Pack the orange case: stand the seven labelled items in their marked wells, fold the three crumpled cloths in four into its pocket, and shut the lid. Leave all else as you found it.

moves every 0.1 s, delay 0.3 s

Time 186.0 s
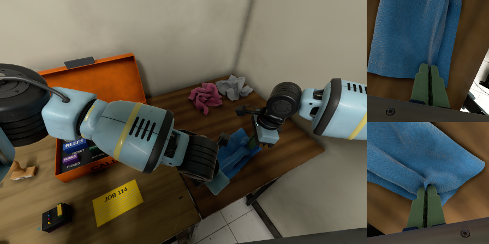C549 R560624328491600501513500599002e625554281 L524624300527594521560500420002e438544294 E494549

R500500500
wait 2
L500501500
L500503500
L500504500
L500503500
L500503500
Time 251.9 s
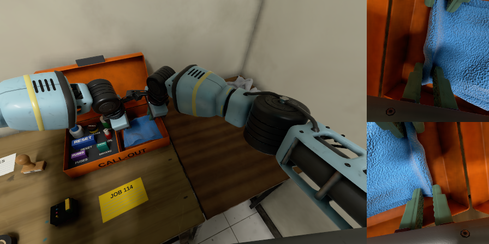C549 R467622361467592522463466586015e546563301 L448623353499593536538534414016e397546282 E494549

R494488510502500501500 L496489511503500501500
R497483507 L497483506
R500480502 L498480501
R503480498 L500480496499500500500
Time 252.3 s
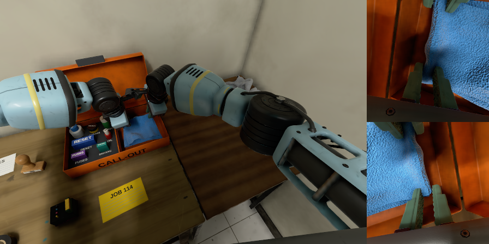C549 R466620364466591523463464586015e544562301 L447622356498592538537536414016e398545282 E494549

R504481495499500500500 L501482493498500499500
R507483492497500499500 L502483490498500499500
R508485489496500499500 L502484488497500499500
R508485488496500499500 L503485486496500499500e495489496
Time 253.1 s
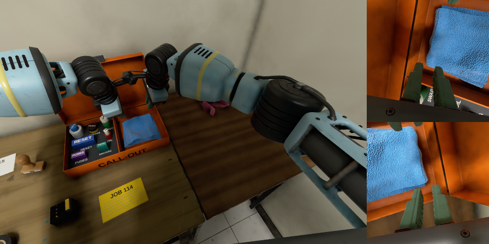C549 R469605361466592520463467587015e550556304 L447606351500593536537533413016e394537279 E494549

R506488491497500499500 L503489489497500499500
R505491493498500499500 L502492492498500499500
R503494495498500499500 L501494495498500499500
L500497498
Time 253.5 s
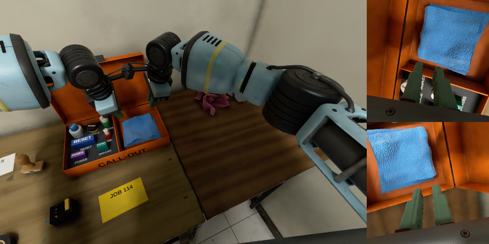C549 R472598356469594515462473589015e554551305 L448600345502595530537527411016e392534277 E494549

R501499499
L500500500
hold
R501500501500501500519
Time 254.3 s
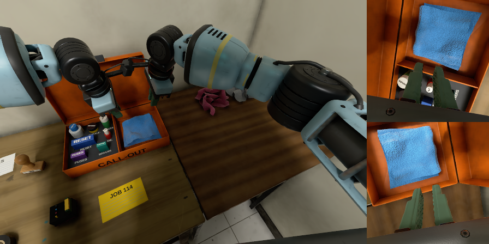C549 R474595354470594513462476589016e556550305 L449597343504596528538524411016e391532276 E494549

R534502508495513501500e527500499
R535502508495513501500e526499499
R536502508495513502500e527501498
R536504507495514502500
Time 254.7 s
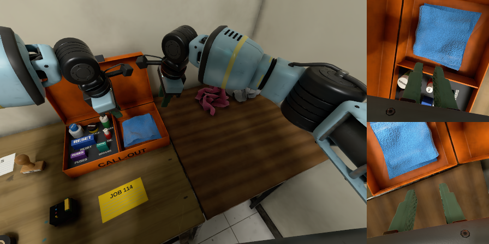C549 R484596356470594513475479595034e565551306 L449597343504596528538524411016e391532276 E494549

R536502508495514502500 L500500500
R536503508495514501500
R536505510496513501500
R536507513497513502500
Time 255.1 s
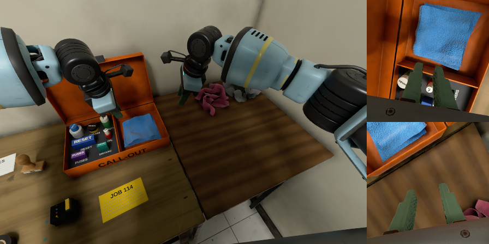C549 R500597360470595512495486599034e577552305 L449597343504596528538524411016e391533277 E494549

R536509516497514502500
R534512518497514501500
R534514519498514501500e511501497
R534514520499514502500
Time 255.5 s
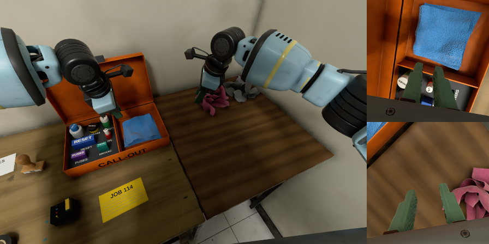C549 R515599364470595513516492598034e587554303 L449597343504596528538524411016e391533277 E494549

R535514521499514502500
R533514520499513502500
R530513518499512501500
R527511516499510501500
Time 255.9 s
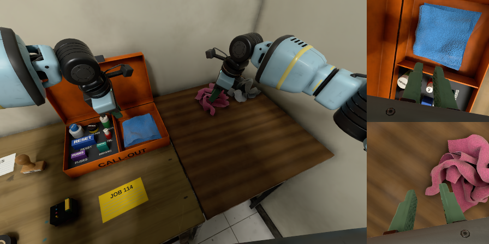C549 R530605373471594515537496593034e592556301 L449597343504596528538524411016e391533277 E494549

R520508512499508501500
R513506508499506500500
R506503504500503500500
hold
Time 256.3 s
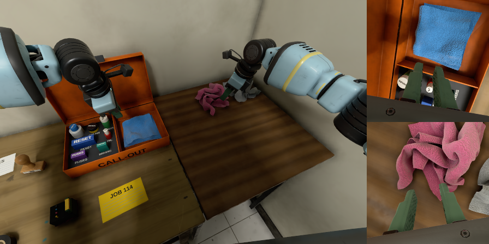C549 R543611381471594519553499585034e593558300 L449597343504596528538524411016e391532276 E494549

hold
R500500500
R500501500500500500497
R500503501500502499500
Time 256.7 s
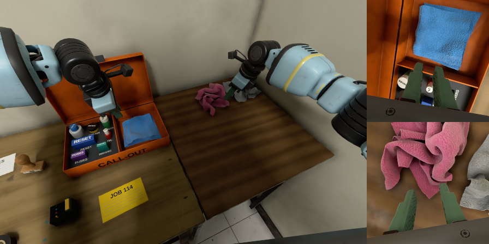C549 R547612383472594520557500582034e592559300 L449597343504596528538524411016e391533277 E494549

R499506502499505499500
R499510503499508499500
R499513503499510499500
R499513503499509499500
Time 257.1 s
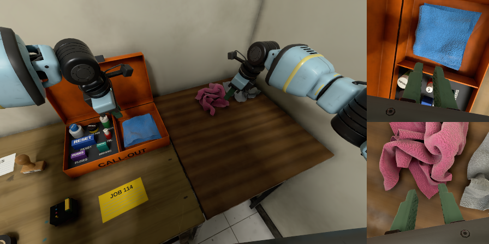C549 R547613383473594520559500581031e592559300 L449597343504596528538524411016e391533277 E494549

R499513502499507499500
R499513501500505499500
R500513501500504499500
R500510501
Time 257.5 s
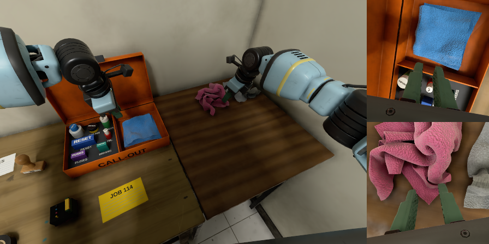C549 R547618384477595522569500572031e589561301 L449597343504596528538524411016e391533277 E494549

R500507501
hold
hold
hold
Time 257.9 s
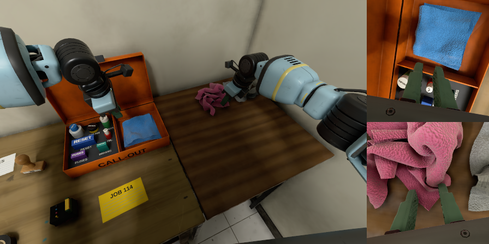C549 R546623385479595522573500569031e587563301 L449597343504596528538524411016e391533276 E494549

R500501500
R500502500
R500503500
R500503500
R500504500
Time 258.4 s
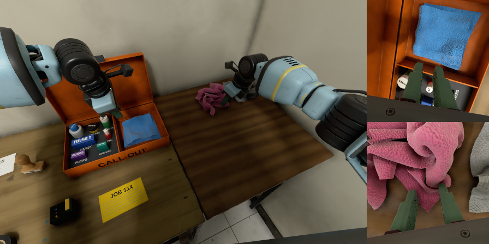C549 R546624385479595522573500569031e587563301 L449597343504596528538524411016e391532277 E494549

R500504500
R500504500
R500504500
R500504500
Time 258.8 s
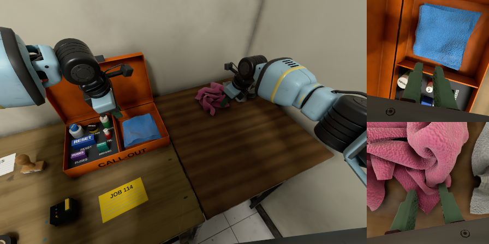C549 R546625385479595522573500569031e586564301 L449597343504596528538524411016e391533277 E494549

R500500500
hold
hold
hold
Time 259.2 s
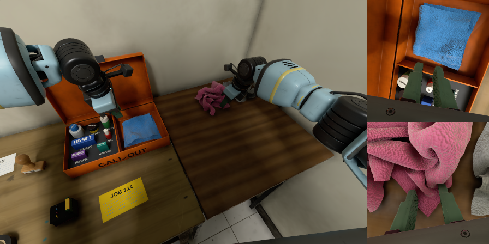C549 R546626385479595522573500569031e586565301 L449597343504596528538524411016e391533277 E494549

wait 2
R500501500500500500493
R500502500
R500503500
hold
R500504500500500500493
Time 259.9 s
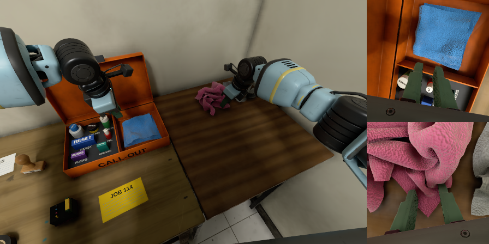C549 R546626385479595522573500569029e586564301 L449597343504596528538524411016e391533277 E494549

hold
hold
hold
R500504501500500499494
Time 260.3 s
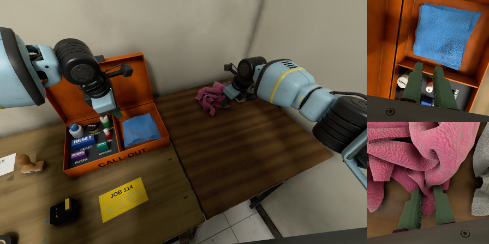C549 R546626385479595523573500569017e586565301 L449597343504596528538524411016e391533277 E494549

hold
R500504500499500500496
hold
R500505500500500500497
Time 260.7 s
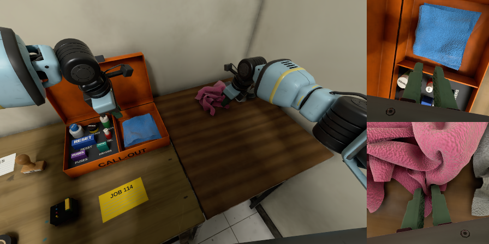C549 R546626385479595523573500569012e586565301 L449597343504596528538524411016e391533277 E494549

hold
R500504499
hold
R500505499499500499497
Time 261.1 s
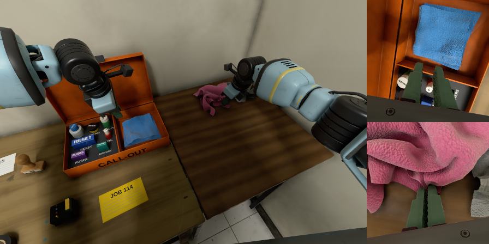C549 R546626386479595523573500569003e585565301 L449597343504596528538524411016e391533277 E494549

hold
R500505499499500500500
R500505500499500500504
hold
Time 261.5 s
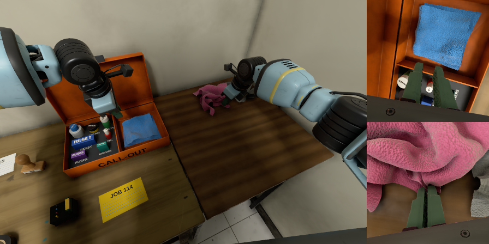C549 R546626385479595523573499569003e586565301 L449597343504596528538524411016e391533277 E494549

hold
hold
hold
R502497497
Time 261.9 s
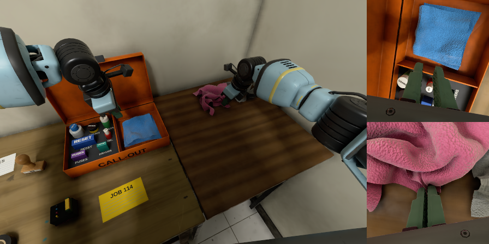C549 R546626386479595523573500569003e585565301 L449597343504596528538524411016e391533277 E494549

R504493493499499499500
R507487489498499499500
R508482486498499499500
R509481484498499499500
R509484481498499498500
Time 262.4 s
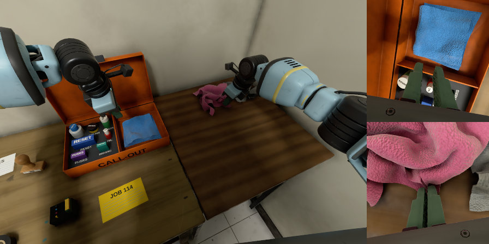C549 R547624383480595522572500569003e588564300 L449597343504596528538524411016e391532276 E494549

R509488477498499498500
R510493475497499499500
R510497474497499499500
R509498473498499499500e523496488
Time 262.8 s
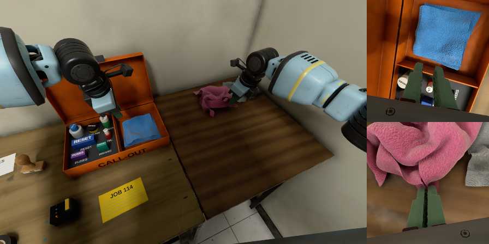C549 R551616376482596519571499570003e598561298 L449597343504596528538524411016e391532276 E494549

R509499473498500498500
R510499473497500498500
R509499473
R508499473498499499500
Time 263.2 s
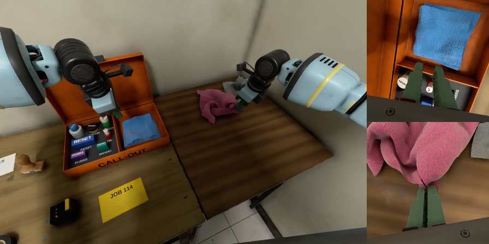C549 R556615364484597516571500571003e608560292 L449597343504596528538524411016e391533276 E494549

R508499473497499498500
R507499473497500498500
R505500472498500498500
R503500472498499498500
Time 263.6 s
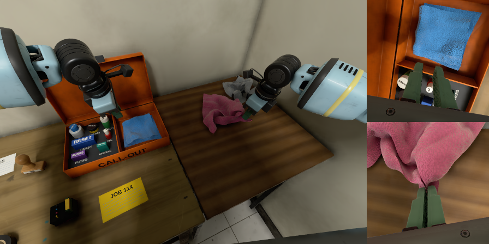C549 R560615353486598513570500571003e617559287 L449597343504596528538524411016e391533277 E494549

R502500472498499498500e512495490
R501500472497499498500
R500499472
R500499472498499499500
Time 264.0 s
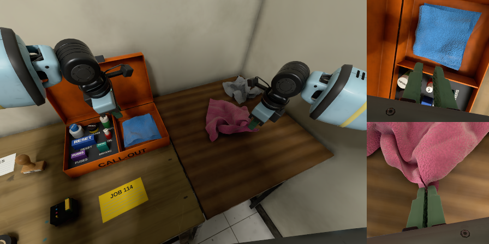C549 R562614341490599511570500572003e623559281 L449597343504596528538524411016e391533277 E494549

R500500472498499498500
R500500472497499498500
R499500472497499498500
R499500472498499498500
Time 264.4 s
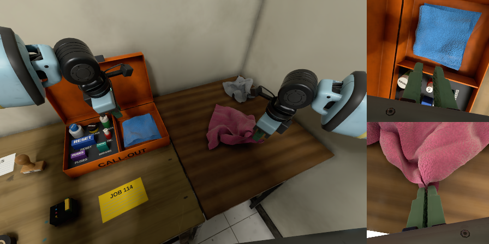C549 R562614328492599508569500573003e628557277 L449597343504596528538524411016e391532276 E494549

R500500474498499499500
R500500478498499499500
R500500484
R500500489499499499500
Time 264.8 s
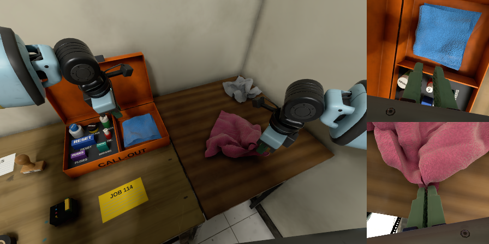C549 R562614316495600505568500574003e631557273 L449597343504596528538524411016e391532276 E494549

R500500494
hold
hold
hold
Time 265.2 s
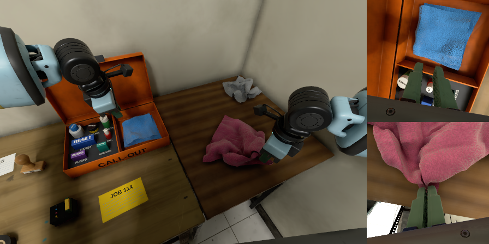C549 R562614310496600503567500574003e633557271 L449597343504596528538524411016e391532276 E494549

L510501497499499499515
L520501493499498498500
L530501490498498497500
L537502488497497496500
L541503486497496495500e519500512
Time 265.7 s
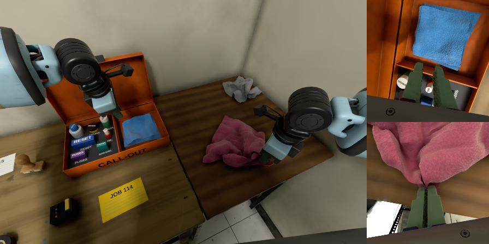C549 R562614310496600503567500574003e633557271 L450597342504596527538524411020e392533277 E494549

Re500496501 L542502486497496495500e520499511
L541502486497497495500e520501511
L541502486497497495500e521503511
L542504486497497495500e523503511
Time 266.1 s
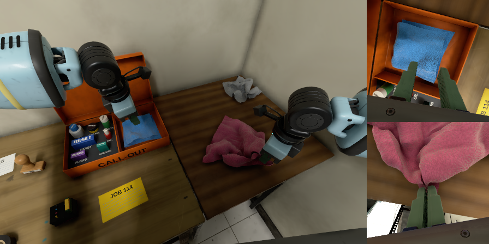C549 R562614310496600503567500574003e633557271 L465598337508597524544518412031e398533281 E494549

L542504486497496495500e525504511
L540507487498496495500e525504510
L539511487498497496500
L538514487499497496500
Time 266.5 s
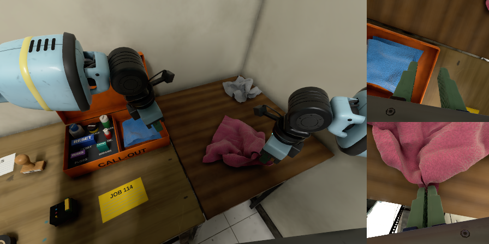C549 R562614310496600503567500574003e633556271 L483599331514597520549511414031e408534286 E494549

L538517487500497496500
L537518487500497496500
L537517487499496497500
L533515488499497497500e526509504
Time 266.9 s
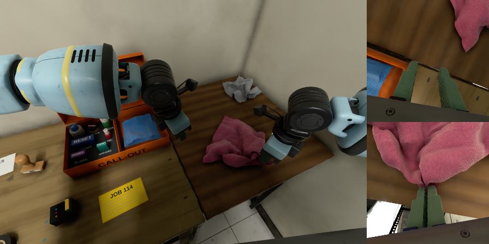C549 R562614310496600503567500574003e633556271 L501604326519596518554505416031e419537291 E494549

L529513490500498497500
L521510493500498498500
L515508494
L507503498500499499500
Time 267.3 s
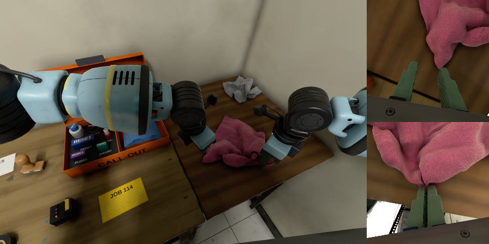C549 R562614310496600503567500574003e632556271 L516611320523596518559502419031e431542293 E494549

L502501499
hold
hold
L501503501500500501495
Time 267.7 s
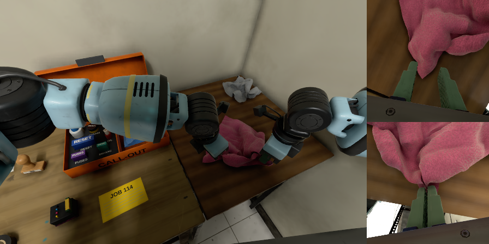C549 R562614310496600503567500574003e632556271 L523615318524595519560500420031e437545294 E494549

L501505502499500501500
L502508503498500502500
L503510504498501503500
L503511503498501503500
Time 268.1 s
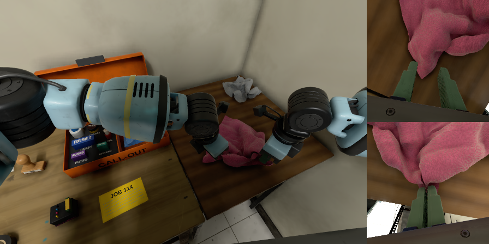C549 R562614310496600503567500574003e633556271 L523615318524595519561500420027e437545294 E494549

L502511502
L501512502499500501500
L501511501
L501508500
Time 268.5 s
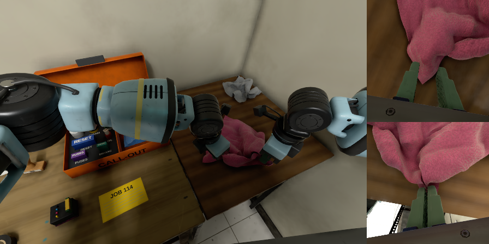C549 R562614310496600503567500574003e633556271 L525619319521597516560500420026e441548294 E494549

L500506500
hold
hold
hold
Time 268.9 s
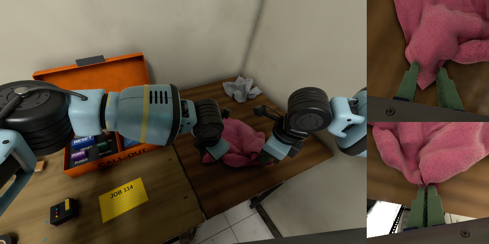C549 R562614310496600503567500574003e633556271 L525624320520597515560500420026e442551293 E494549

L500500500
L500502500
L500503500
L500504500
L500504500e501498500
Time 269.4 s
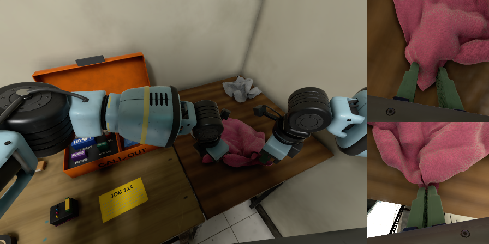C549 R562614310496600503567500574003e633556271 L525624320520597515560500420026e442551293 E494549

L500503500
L500502500
L500504500
L500504500
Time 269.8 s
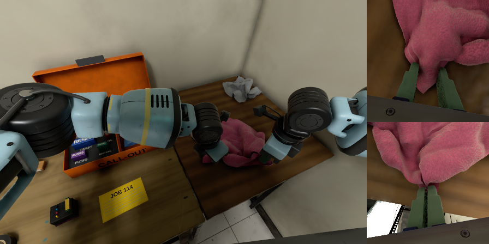C549 R562614310496600503567500574003e633556271 L525626320520597515560500420026e443552293 E494549

L500504500
L500500500
hold
hold
hold
